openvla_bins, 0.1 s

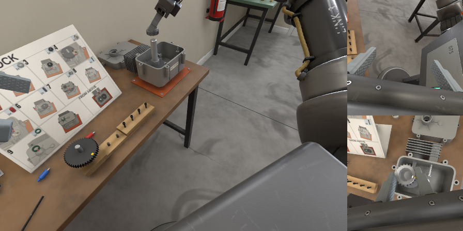R -74 -330 625, -57 45 69, 16 -76 63, 38. L -192 -16 200, 78 16 60, 47 48 -74, 110. Base. Camera 523, 0 -64 -77

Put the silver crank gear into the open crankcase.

128 129 129 128 128 128 66 128 128 128 128 128 128 255 128 128 128
